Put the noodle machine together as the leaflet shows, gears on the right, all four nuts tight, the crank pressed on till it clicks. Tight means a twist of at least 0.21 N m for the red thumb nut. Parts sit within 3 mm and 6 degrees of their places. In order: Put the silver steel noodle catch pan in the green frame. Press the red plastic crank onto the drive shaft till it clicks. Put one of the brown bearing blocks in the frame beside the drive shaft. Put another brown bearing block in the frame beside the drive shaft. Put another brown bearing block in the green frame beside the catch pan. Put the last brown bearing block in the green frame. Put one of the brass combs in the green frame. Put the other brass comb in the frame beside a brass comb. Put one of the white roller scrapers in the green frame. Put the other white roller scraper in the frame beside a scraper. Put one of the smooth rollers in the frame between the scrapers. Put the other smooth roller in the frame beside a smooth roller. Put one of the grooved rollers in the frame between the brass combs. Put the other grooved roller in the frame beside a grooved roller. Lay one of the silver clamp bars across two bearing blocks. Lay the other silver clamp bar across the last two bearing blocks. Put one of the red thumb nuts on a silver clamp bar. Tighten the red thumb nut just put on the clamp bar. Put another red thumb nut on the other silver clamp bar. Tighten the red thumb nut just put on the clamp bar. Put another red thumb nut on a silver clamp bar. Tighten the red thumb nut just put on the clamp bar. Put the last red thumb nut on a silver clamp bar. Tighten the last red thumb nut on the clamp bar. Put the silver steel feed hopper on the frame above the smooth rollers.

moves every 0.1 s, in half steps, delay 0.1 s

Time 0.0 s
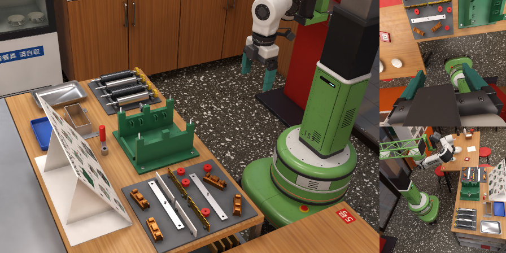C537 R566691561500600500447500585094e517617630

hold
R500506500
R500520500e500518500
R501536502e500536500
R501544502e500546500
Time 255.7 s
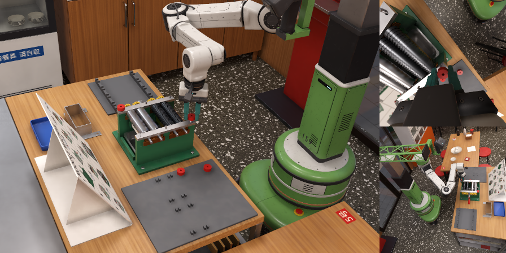C537 R521747584500600500600500497027e503693669

R500508500
R500508500
R500506500
hold
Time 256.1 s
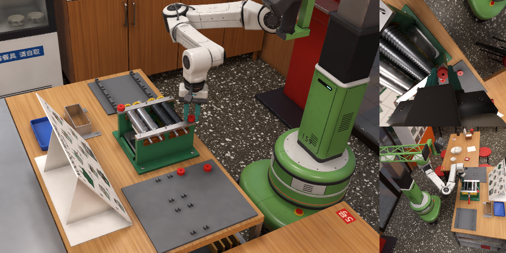C537 R521748585500600499600500497027e504694669

hold
R502500499500546500500
R502500499500592500500
R502500499499614498500
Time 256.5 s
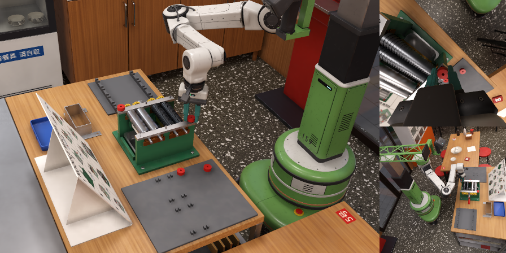C537 R521749585500600500597500476027e504695669

R502500499499616498500
R502500499499616498500e502506499
R502500499499616498500e498492501
R500500500499616498500
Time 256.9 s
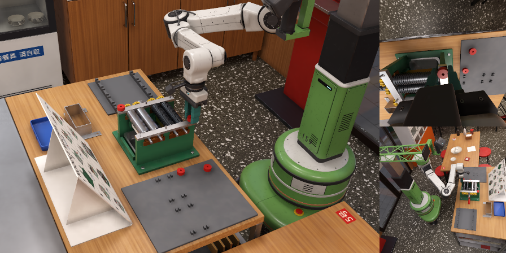C537 R521749584500600499556500417027e505700669

R500500500499616498500e500498500
R500500500499616498500e498492501
R500500500499616498500
R500500500499616498500e502502499
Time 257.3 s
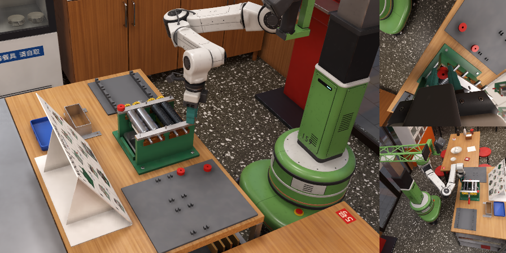C537 R521749584500600500466499406027e505699669

R500500500499616498500e498494501
R501500502501616497500
R501500502501616497500e499496498
R503500501501614497500e497490499
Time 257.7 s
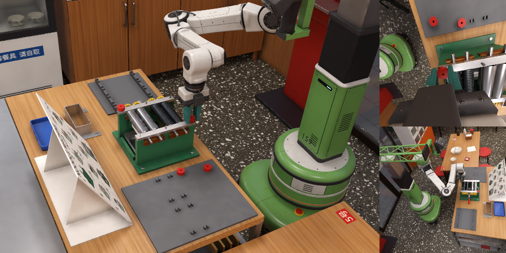C537 R521749584500600499407500463027e505701668

R503500501501614497500
R503500501501616497500e498494501
R503500501501616497500e497490499
R503500501501616497500
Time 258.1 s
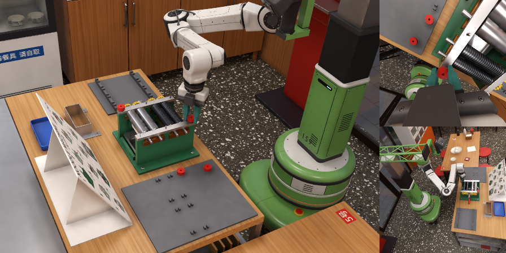C537 R521749584499600500410500544027e505700668

R503500501499616498500e501500502
R503500501499616498500e499494503
R503500501498614496500
R503500501498614496500e502502504
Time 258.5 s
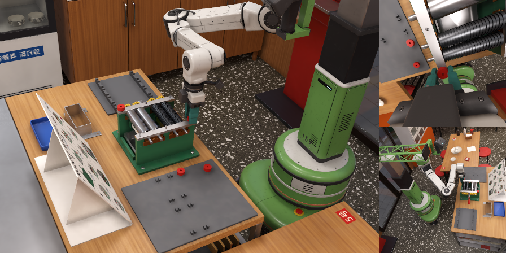C537 R520749584500600500473500596027e505699668

R502500499499616498500e496490502
R502500499499616498500
R502500499499608498500
R502500499499568498500e506518499
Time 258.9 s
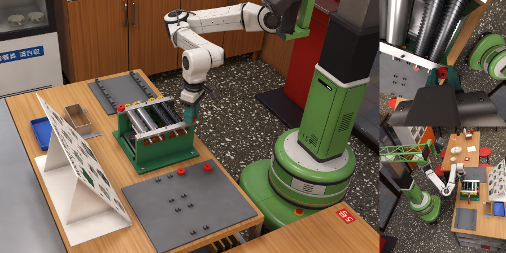C537 R521749584500600500553500585027e505700669

R502500499499526498500
hold
hold
R502500499500500500515
R502500499500500500510
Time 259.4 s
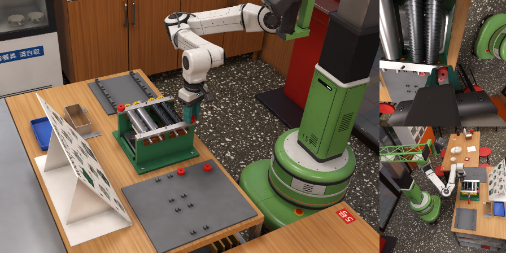C537 R521749585500600500570500572027e506703669

hold
hold
R500500500500492500500
R500500500500452500500
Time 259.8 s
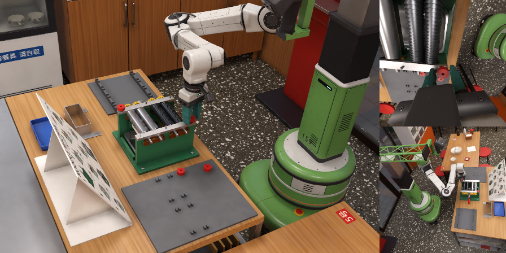C537 R521749584500600500569500572037e506703668

R499500498500408500500
R501500497500384500500e489464501
R502498499500380500500
R502498499498380501500
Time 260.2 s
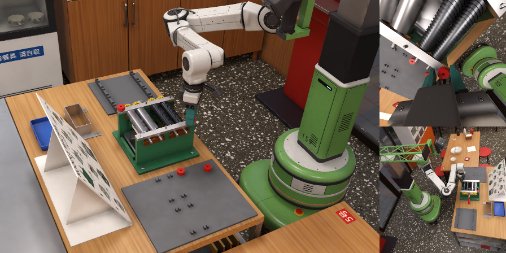C537 R521749584500600500522500598037e505698668

R502500499498380501500e492468502
R501500502500380500500
R501498502500380500500
R500498500500382500500e493466499
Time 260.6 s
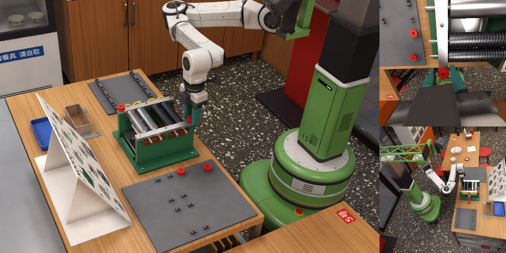C537 R521749584501600500431501572037e503691669

R500498500499382503500
R502500499499380503500
R503500501500380500500
R501500502500380500500e496470497
